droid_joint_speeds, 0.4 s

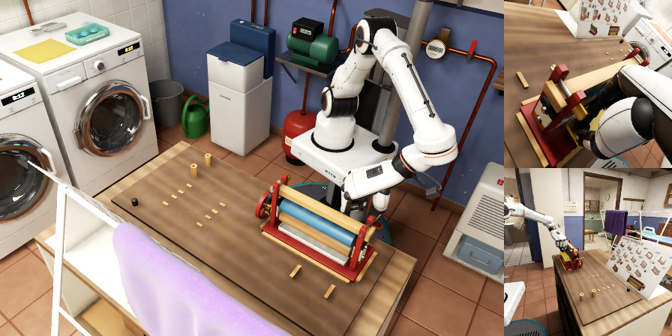R joints -59 22 86 -67 100 85, 472 414 104, 3 3 -100, 68 -73 0, 2, tips 21 51 176, 22 83 178, 9 64 89, -15 61 80, -31 59 73. Torso joints 385. Base. Camera 1182 786 909, -51 -57 -64, -76 65 2

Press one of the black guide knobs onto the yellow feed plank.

[0.00, -0.01, 0.00, 0.00, 0.01, -0.01, 0.99, -0.006, -0.054, 0.017, -0.008, 0.053, 0.020, 0.000, 0.000, 0.000, 0.000, 0.000, 0.000, -0.002, 0.001, 0.003, 0.001, 0.000, 0.000, 0.000]
